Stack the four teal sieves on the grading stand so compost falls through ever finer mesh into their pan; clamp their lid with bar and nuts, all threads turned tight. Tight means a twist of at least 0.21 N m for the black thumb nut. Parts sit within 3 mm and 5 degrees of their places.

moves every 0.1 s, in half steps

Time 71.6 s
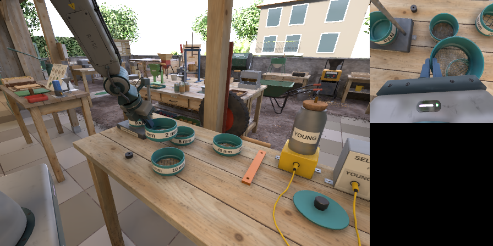C523 R464569406526583549588500453006e434447330

R414478578501478498500
R415480577500478500500
R420482573500478500500
R424482568501480498500
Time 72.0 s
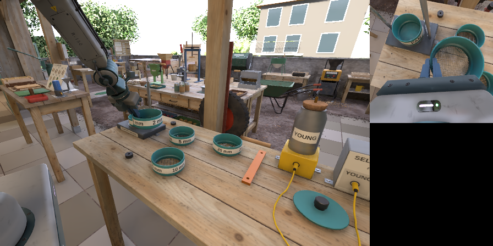C523 R447565422519583552594500467006e418448338

R425482566501480498500
R420480570500478500500
R415482577500478500500e436524529
R416484582500476500500
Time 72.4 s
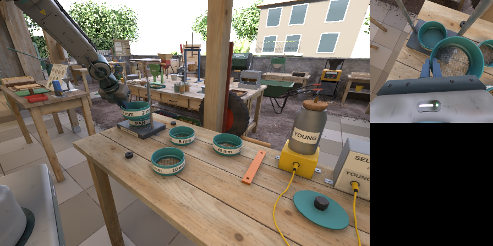C523 R428561439509583555599500483006e402453344

R431498588501476498500
R455522594501474498500
R480540593500476500500
R504546581502480501500
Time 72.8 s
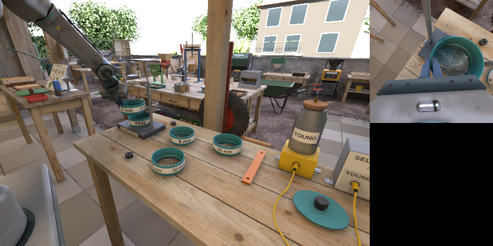C523 R419566458500583555600499501006e399462357

R516538562502484501500
R520528543502488501500
R518516526
R512506511
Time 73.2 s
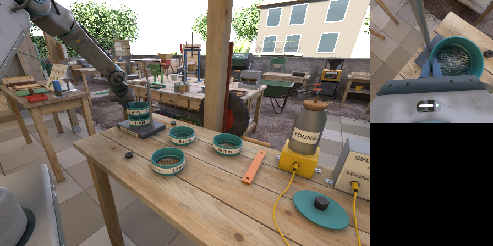C523 R423571466495583555600500508006e406471365

hold
hold
R501500498
R501504498
R501510498
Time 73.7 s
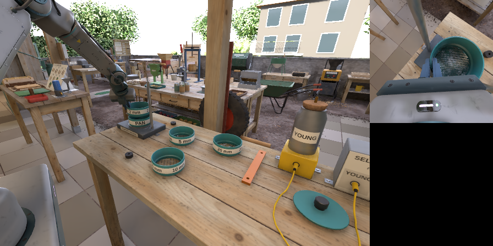C523 R423571466496583556600500508006e406471366

R501514498
R501516498
R501516498
R501514498
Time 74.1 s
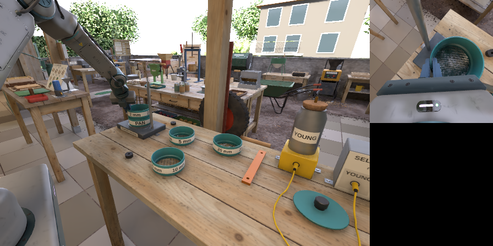C523 R423575466496583556600500508006e408472367

R500510500
hold
R500502500500498500500
R500500500
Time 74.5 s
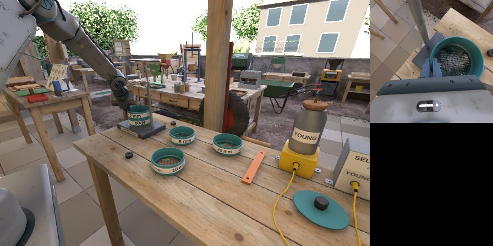C523 R423576466496583555600500508006e408473368

hold
R500500500500500500520
hold
hold
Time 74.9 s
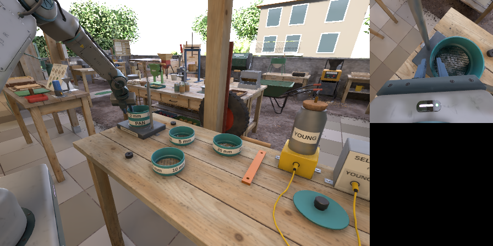C523 R423576466496583555600500509026e408473368

hold
R501494496
R501482488
R504462475
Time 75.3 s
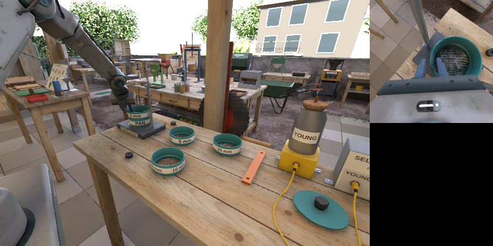C523 R423575465495583555600500509026e408472367

R507440458
R520436440500508500504
R544452428502522501500
R569482432503534500500
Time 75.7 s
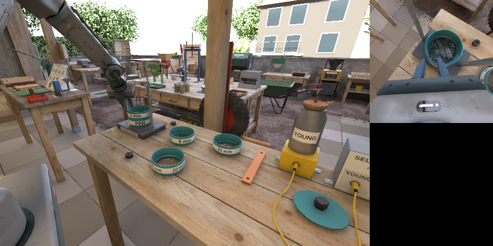C523 R430563452501582557600500498030e408461356

R590510443501542498500
R600528457501544498500
R602536467501542498500
R606538469501542498500
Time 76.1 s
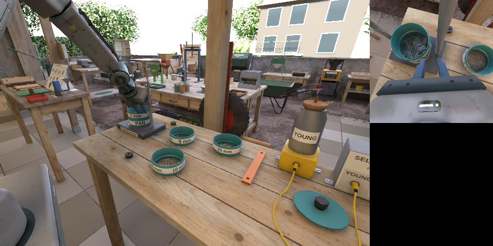C523 R450569443519582554595499468030e412459354

R606538469503542500500
R603538469503542500500
R601536468503540500500
R585530474501534498500
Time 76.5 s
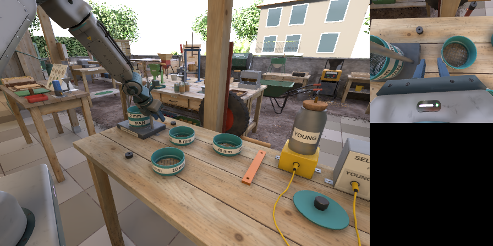C523 R472576437534581548581500442030e419463358

R559522482501526498500
R533512490501516498500
R514504495
R507500498
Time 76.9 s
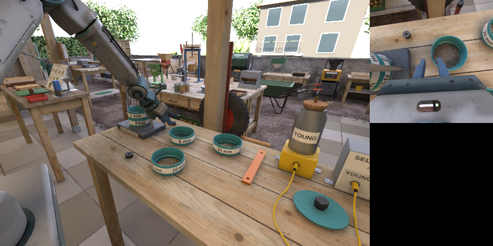C523 R478579435539580545575500434030e420467362

hold
hold
R502510504
R508522509
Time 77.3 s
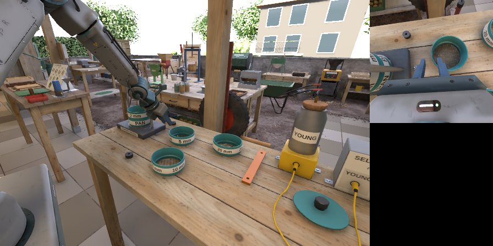C523 R478579435540580545575500434030e420467362

R520540517499500502500
R526550525
R522552527
R520542523
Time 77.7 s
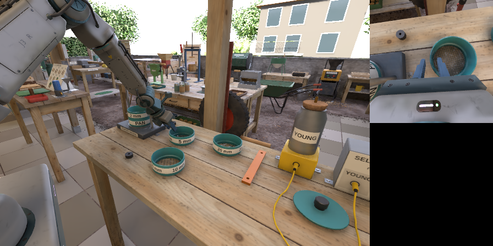C523 R483590440539581544575500434030e428474367

R515530516
R510522513
R507512508
hold
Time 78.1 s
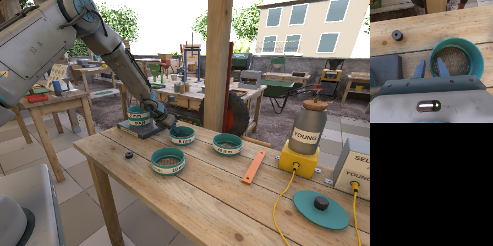C523 R485594442539581544575500434030e432479369

hold
R498498499500500500470
R500500500
hold
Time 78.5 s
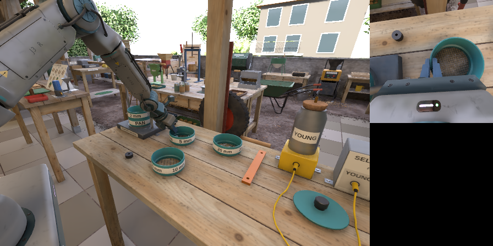C523 R485594442539581544575500434006e432479369

hold
hold
hold
R500486500
R497466500500498500500
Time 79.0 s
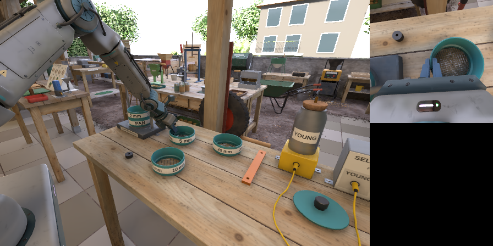C523 R485592443539581545575500434006e431479369

R481438498500496500500
R458424493500492500500
R428430489500486497500
R410450483500482497500
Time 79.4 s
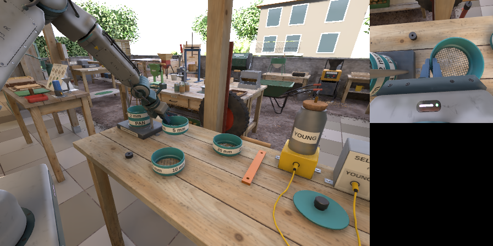C523 R477580441536581547579500439006e416471366

R400460483500480500500
R398460483499480502500
R395460484500478500500
R395462484500478500500
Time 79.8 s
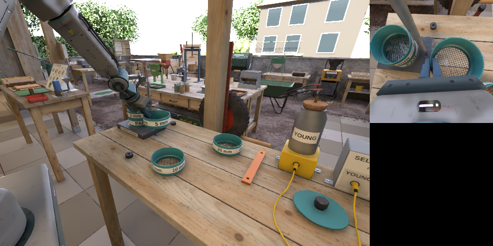C523 R453570438528580553588500453006e411460355

R399462482500478500500
R396460485500478500500
R394460495498478499500
R399464512498476499500
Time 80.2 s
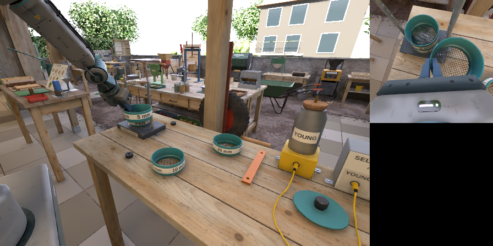C523 R431562435519581556595500468006e398454345

R418470546500472500500
R444480578500472500500
R472490601500474500500
R485498606500478500500
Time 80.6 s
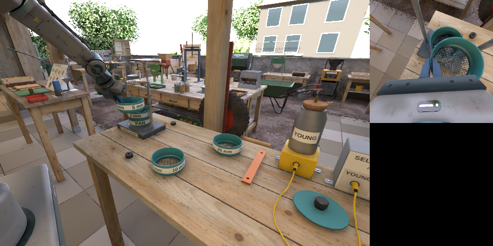C523 R420559452508581558599500486006e390459350

R502504594500482500500
R514508575502484501500
R518510553503488500500
R518512536503492500500
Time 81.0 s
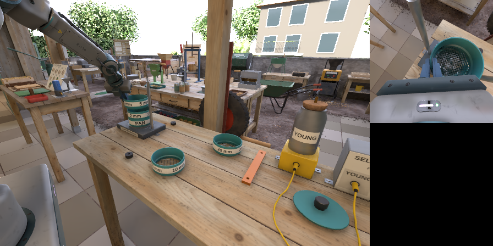C523 R422561467502581559600500497006e393468361

hold
R506502505500498500500
hold
hold
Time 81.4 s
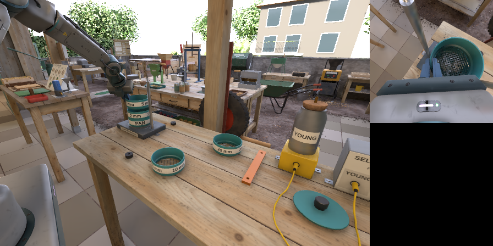C523 R424561468501581559600500498006e395469363

R501506498
R501514498
R501518498
R501518498
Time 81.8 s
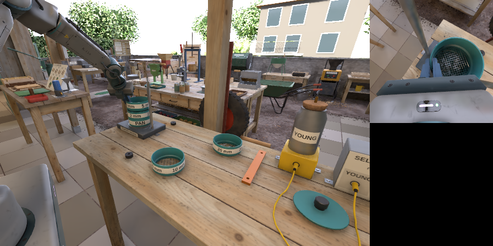C523 R424564468501581559600500498006e396470364

R501514498
R501512498
hold
R500502500
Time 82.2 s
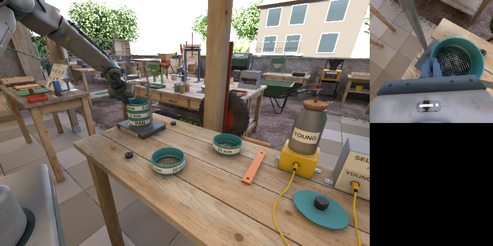C523 R424566468501581559600500498006e397471365

hold
hold
R500502500500500500520
hold
hold
